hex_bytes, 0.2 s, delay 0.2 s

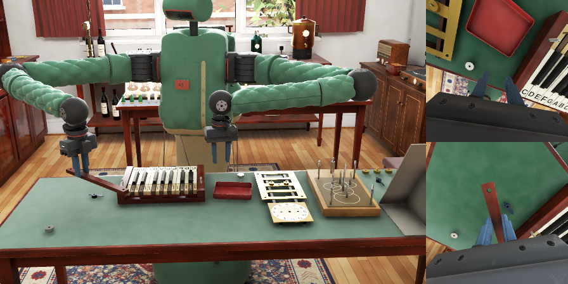R -441 583 1338, 0 100 0, 60 0 80, 21. L 21 601 1478, -1 100 -1, -98 -1 -21, 36. Base. Camera 1490, 0 34 94, 100 1 0

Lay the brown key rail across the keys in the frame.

5999517DC80580A587FFF7E06E28EE7EF804798AC7800800800
